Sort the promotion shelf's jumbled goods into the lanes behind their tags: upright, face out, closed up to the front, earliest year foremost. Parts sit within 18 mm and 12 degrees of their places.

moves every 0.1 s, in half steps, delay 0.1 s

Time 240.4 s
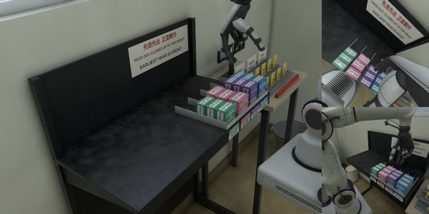C529 R580608541538587469435549558120t521496677i534637678m509637678r486558594l470556584e631548457

hold
hold
hold
hold
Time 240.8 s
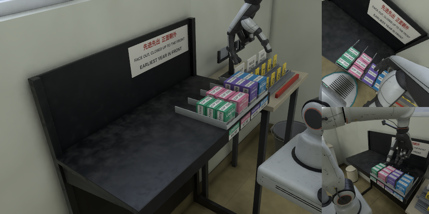C529 R581609540536588469433548558120t521496677i534637678m509637678r486558594l470556584e632548454

hold
hold
R503500501
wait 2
R500500500
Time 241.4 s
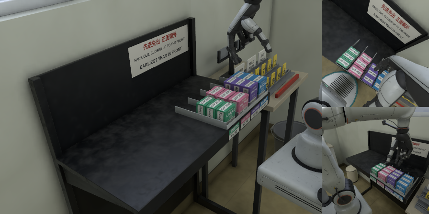C529 R582609540536588469434548557120t521496677i534637678m509637678r486558594l470556584e632548454

hold
hold
hold
hold
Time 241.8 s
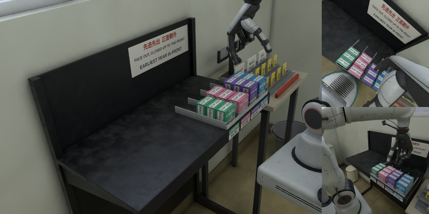C529 R582609540536588469434548557120t521496677i534637678m509637678r486558594l470556584e632548454

hold
hold
hold
hold
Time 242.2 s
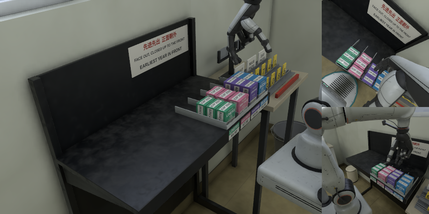C529 R582609540536588469434548557120t521496677i534637678m509637678r486558594l470556584e632548454

done
